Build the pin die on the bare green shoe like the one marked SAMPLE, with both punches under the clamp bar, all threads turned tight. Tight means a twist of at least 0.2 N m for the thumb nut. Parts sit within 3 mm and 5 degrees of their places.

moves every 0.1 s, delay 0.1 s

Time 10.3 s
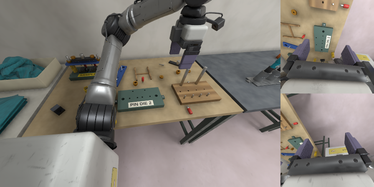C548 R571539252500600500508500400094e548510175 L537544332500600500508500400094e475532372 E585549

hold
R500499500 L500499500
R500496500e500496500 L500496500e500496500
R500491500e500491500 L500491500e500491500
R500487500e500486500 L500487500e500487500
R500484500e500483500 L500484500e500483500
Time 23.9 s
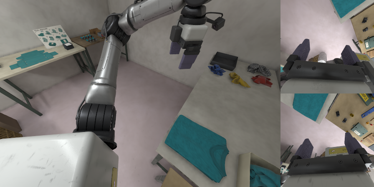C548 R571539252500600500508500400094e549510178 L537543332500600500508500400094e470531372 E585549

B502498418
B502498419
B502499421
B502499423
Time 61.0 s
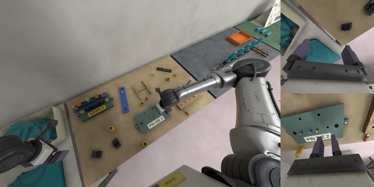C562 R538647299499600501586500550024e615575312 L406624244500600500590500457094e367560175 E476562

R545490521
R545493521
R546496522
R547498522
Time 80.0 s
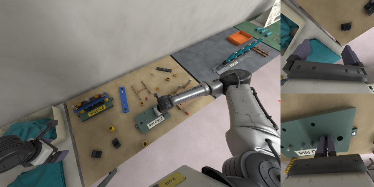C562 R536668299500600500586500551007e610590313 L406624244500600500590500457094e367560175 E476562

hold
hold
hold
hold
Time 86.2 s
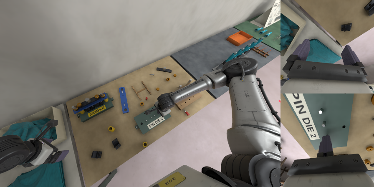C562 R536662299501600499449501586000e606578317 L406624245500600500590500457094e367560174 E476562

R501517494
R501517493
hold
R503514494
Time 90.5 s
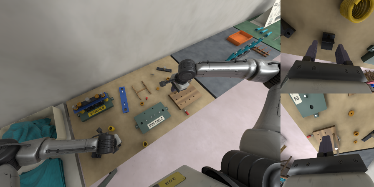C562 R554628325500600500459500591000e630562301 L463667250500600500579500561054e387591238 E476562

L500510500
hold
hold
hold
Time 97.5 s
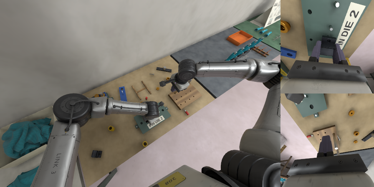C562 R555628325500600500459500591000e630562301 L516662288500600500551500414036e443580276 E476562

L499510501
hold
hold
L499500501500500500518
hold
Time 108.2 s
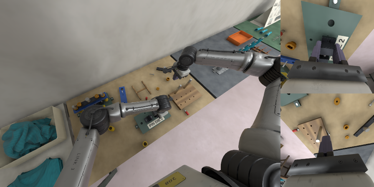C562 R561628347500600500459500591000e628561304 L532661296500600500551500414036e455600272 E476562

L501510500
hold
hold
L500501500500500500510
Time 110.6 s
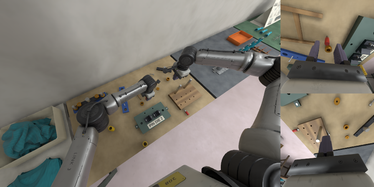C562 R561628347500600500459500591000e628561304 L514658327500600500551500414044e455595273 E476562

L501504500500500500490
L501512500
L501517499
L500518499
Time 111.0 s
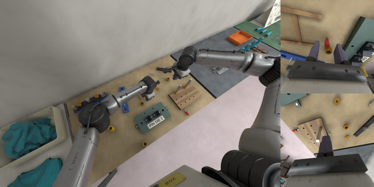C562 R561628347500600500459500591000e628561304 L514662327500600500551500414042e456596273 E476562

L500514500
hold
L500501500
hold
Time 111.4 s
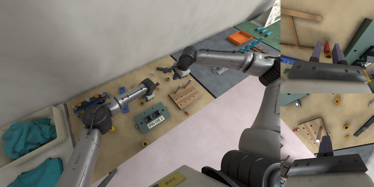C562 R561628347500600500459500591000e628561304 L514666327500600500551500414034e457599272 E476562

hold
hold
hold
L500500500500500500466
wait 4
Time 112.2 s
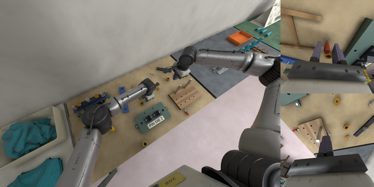C562 R561628347500600500459500591000e628561304 L514666327500600500551500414027e457599272 E476562

hold
hold
hold
L500494498
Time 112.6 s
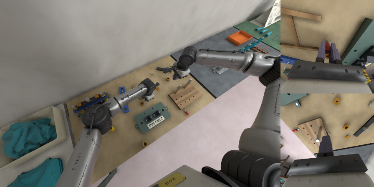C562 R561628347500600500459500591000e628561304 L514666327500600500551500414014e457599272 E476562

L500483495
L498475487e480485503
L495471475
L494472464
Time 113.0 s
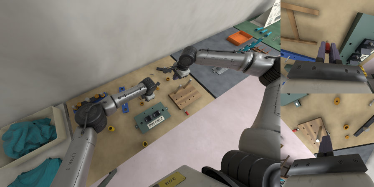C562 R561628347500600500459500591000e628561304 L514659323500600501551501414014e452596273 E476562

L494477457
L494488456
L494503458
L495515467e486508494
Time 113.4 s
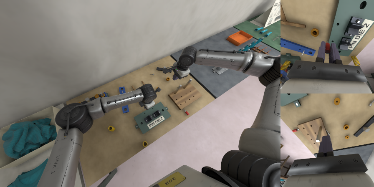C562 R561628347500600500459500591000e628561304 L511651305500600501551501414014e438593272 E476562

L497521483
L499518496
L500509500
hold
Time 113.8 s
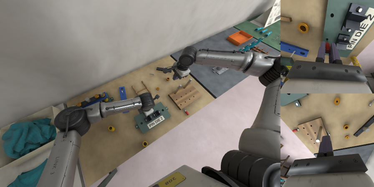C562 R561628347500600500459500591000e628561304 L510658298500600500551500414014e435597269 E476562

hold
L500502501
L501504501
L501506501
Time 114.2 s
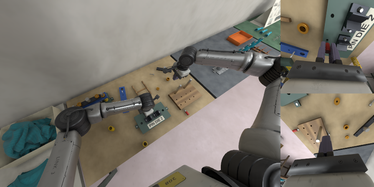C562 R561628347500600500459500591000e628561304 L510659298500600500551500414014e435597269 E476562

L500507500
L500505500
L500502500
hold
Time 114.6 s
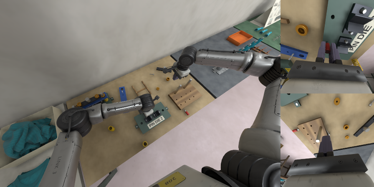C562 R561628347500600500459500591000e628561304 L510661298500600500551500414014e436599269 E476562

hold
L500506500
L500512500
L500509500
hold
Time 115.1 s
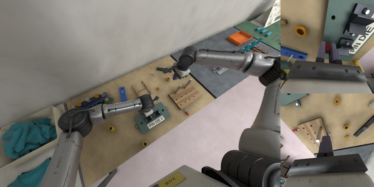C562 R561628347500600500459500591000e628561304 L510664298500600500551500414014e436600268 E476562

L500501500
hold
R500500500500500500534 L500501500500500500510
hold
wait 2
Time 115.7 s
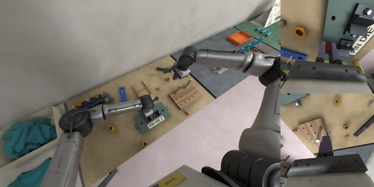C562 R561628347500600500459500591000e628561304 L510665298500600500551500414015e436601268 E476562

hold
hold
hold
hold
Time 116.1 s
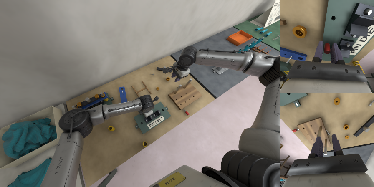C562 R561628347500600500459500591033e628561304 L510665298500600500551500414024e436601268 E476562

R501500498500499500500 L500498500
R506499491500493500500 L500487500
R512499481500487500500 L498475499
R517506472500478500500 L490466496
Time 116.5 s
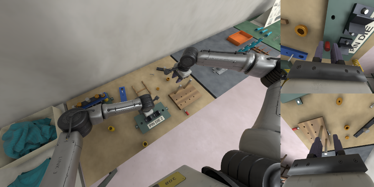C562 R563628344500600500452500588034e629561303 L510661298500600500551500414024e436600269 E476562

R520514466500471500500 L479463492
R520519465500468500500 L468467489e466478494
R519520468500467500500 L461473486e460479489
R518520471500467500500 L458477485
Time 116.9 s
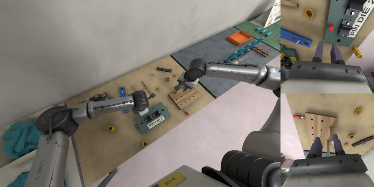C562 R571634330500600500419500559034e639565293 L499646295500600500551500414024e425591268 E476562

R517520472500467500500 L456481485
R517521473500466500500 L455484484
R517524473499466500500 L454485483
R516526474500466500500 L454486483
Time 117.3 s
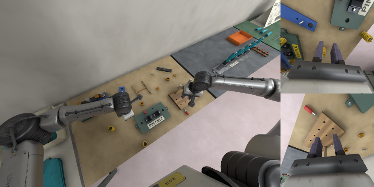C562 R579643318500600500401500512034e646569282 L480637288500600500551500414024e407584259 E476562

R516529474500467500500 L454487484
R515534476500468499500 L454488484e463487464
R513536479500471499500 L454489483e466486462
R508532487500479500500 L454490484e470488461
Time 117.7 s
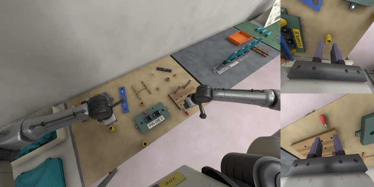C562 R586657307500600500407500463034e650571276 L460632280500600500551500414024e389579244 E476562

R503525494500488500500 L457492485e473489461
R501514499500495500500 L465493488e479493466
L474495491e486497474
L487498495e493497487
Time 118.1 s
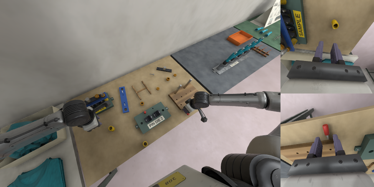C562 R587666304500600500414500449034e649573278 L443628274500600500551500414024e378575228 E476562

hold
hold
hold
R499508500
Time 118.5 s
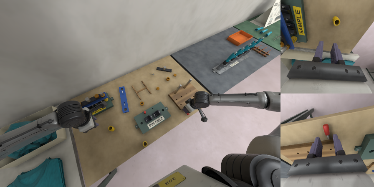C562 R587666304500600500414500449034e649573278 L441628274500600500551500414024e376574224 E476562

R498515499500499500500
R499517499
R500515500e494505507
R500510500e497506503 L500500500
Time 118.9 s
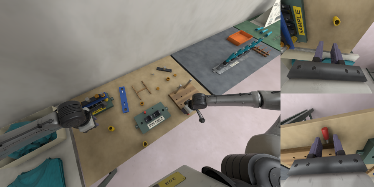C562 R587672304500600500414500448034e647574282 L441628274500600500551500414024e376574224 E476562

hold
hold
hold
R500500500500500500466 L500500500500500500507
hold
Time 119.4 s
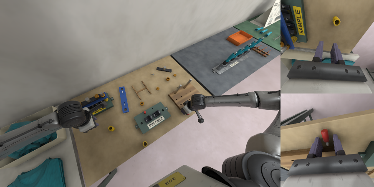C562 R587674304500600500414500448034e646575282 L440628274500600500551500414024e376574224 E476562

hold
hold
hold
hold
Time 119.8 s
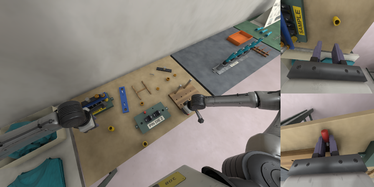C562 R587674304500600500414500448016e646575282 L440628274500600500551500414031e376574224 E476562

R500498499 L501499501501500499500
R499490493499502499500 L508493506503500495500
R495482486498505499500 L516485511505501491500
R484476479496510498500 L525479517509503484500
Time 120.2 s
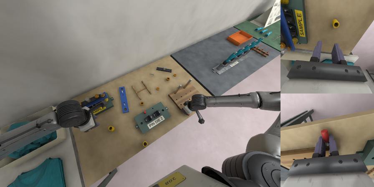C562 R586671302501600499413500450015e647575282 L443626275505600503551500414031e376574224 E476562

R472474476493514497500 L532475521512504478500
R462474477491517497500 L535473524514505474500
R458476481491519497500 L537474525514505473500
R456477485490520498500 L538481524513504475500
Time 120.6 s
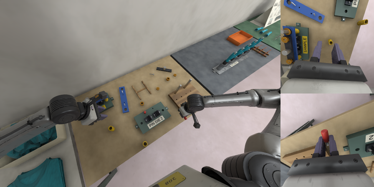C562 R573659292503599488404500471015e645575285 L457615285538591519545500411031e376576224 E476562

R455478487489521498500e469503535 L537490522510503479500
R453479488488522499500e468501534 L528503516506502487500
R451480490488523500500e468503530 L518512510
R450481492488524502500e471502525 L509510504
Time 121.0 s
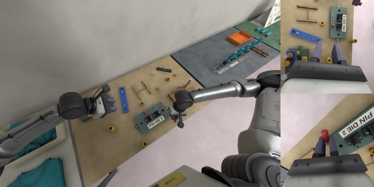C562 R553650286499596472400500503015e632577300 L471613293560576527541500409031e379584228 E476562

R450481493488524503500
R449481495488524504500
R449482497488525505500
R449482499489525506500
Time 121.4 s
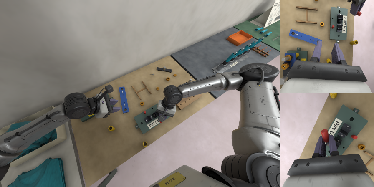C562 R531641284483589458408500538015e619578310 L472615293560576527541500409031e381586230 E476562

R448482500490524507500e476504513
R447482503491523508500e476504512
R448482506492522508500e476504511
R449484508493521508500e475503511
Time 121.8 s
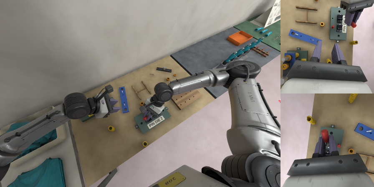C562 R508634284459579455427501568015e608581316 L472615293560576527541500409031e381586230 E476562

R449484511494520509500
R451484516495519509500
R455486521496516508500
R468490524498512506500
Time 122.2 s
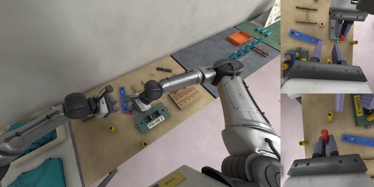C562 R486626289438569463449501586015e596582320 L472615293560576527541500409031e381586230 E476562

R481494523499509504500
R493498515500505502500
hold
hold
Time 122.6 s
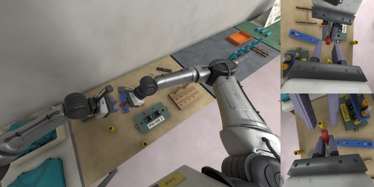C562 R479624296431566469459500591015e591583321 L472615293560576527541500409031e381586230 E476562

hold
L503505501
L507509503
L509511503
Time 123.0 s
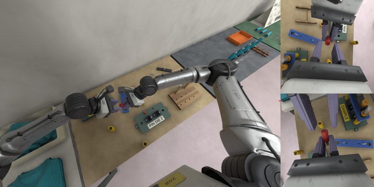C562 R479624296431566469459500591015e591583321 L473616294560576527541500409031e381587230 E476562

L508509503
L504505502
hold
hold
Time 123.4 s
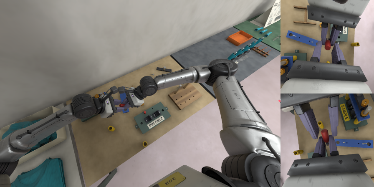C562 R479624296431566469459500591015e591583321 L475619295560576527541500409031e383589232 E476562

hold
L500500500500500500469
hold
hold
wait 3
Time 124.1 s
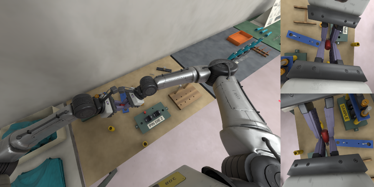C562 R479624296431566469459500591015e591583321 L475619295560576527541500409015e383589232 E476562

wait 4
R500500500500500500515
hold
hold
hold
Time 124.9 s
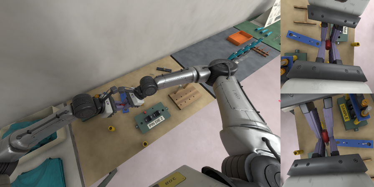C562 R479624296431566469459500591021e591583321 L475619295560576527541500409014e383589232 E476562

hold
hold
R505496503
R514488507
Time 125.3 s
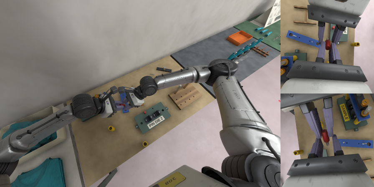C562 R479624296431566469459500591030e591583321 L475619295560576527541500409014e383589232 E476562

R526485514502500497500e525483495
R538490521504500493500
R545495526504500489500 L506503502499498501500
R547500528505500487500 L516508504498495504500e511500517
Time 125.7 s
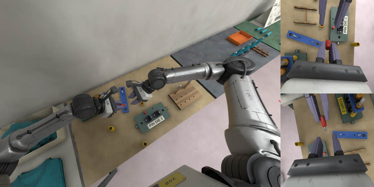C562 R492619304436571472459499591030e601578319 L476619295559576527542500409014e383589232 E476562

R547503530506500486500 L527514507496490507500e521499530
R548505530507500485500 L536519510494485510500
R548506530507500484500 L540522511492481513500
R548507530507500484500e517488490 L541523510490478514500
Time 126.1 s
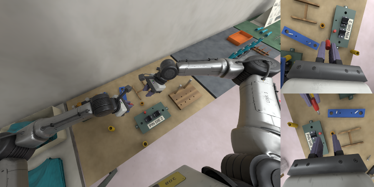C562 R513620316453586479459500591030e614572313 L488626298545584530557499418014e392590245 E476562

R547507530507500484500 L540524510487477514500
R547507530507500484500 L540525509486476513500
R547508530507500484500 L540526508485476511500
R547508530507500485500 L540527507484477509500
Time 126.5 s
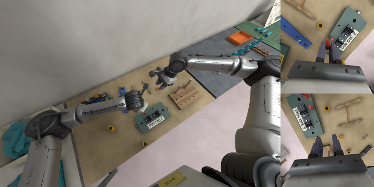C562 R534623330475596488459500591030e621568309 L506637302516596523582500443014e418592264 E476562

R547508530507500486500 L538528506485479508500
R546508530506500487500e511496493 L536530506487482506500
R540507526505500489500 L528530504490486504500
R530505520504500493500 L515527502494492502500
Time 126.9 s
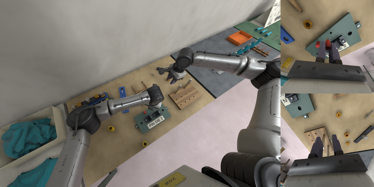C562 R554627342494600497459500591030e627567305 L523650305501600503595500470014e444598271 E476562

R518505512502500496500 L504519501497496500500
R507502505
R501500501 L499501500
hold
